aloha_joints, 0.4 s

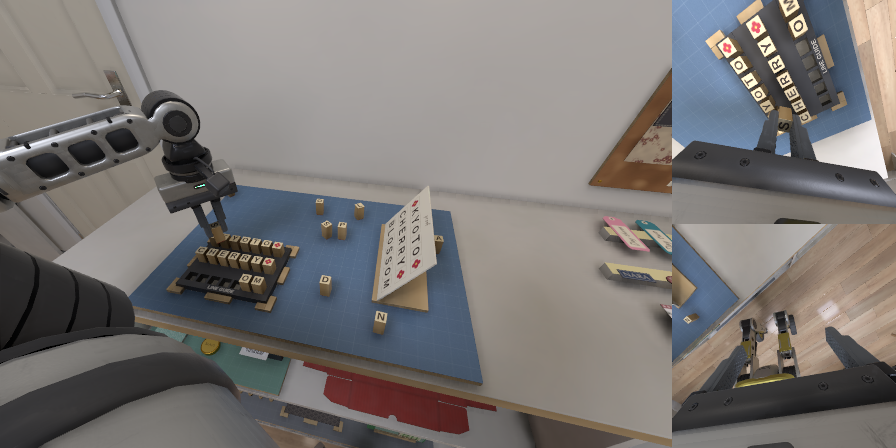R joints 125 52 -90 127 -56 99 -102, 290 -170 264, 0 0 -100, 0 -100 0, 110. L joints 110 107 -104 120 87 -97 -94, 271 469 100, 1 1 -100, -95 30 0, 17. Torso joints 349. Base. Head 37 40. Camera 108 51 432, 61 46 -65, 60 -80 0
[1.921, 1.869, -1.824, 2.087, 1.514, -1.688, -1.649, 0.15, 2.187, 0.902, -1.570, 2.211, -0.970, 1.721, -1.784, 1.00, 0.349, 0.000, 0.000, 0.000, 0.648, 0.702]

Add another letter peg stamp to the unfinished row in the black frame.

[1.945, 1.903, -1.856, 2.350, 1.537, -1.707, -0.817, 0.00, 2.184, 0.903, -1.572, 2.215, -0.974, 1.717, -1.783, 1.00, 0.351, 0.000, 0.000, 0.000, 0.648, 0.702]
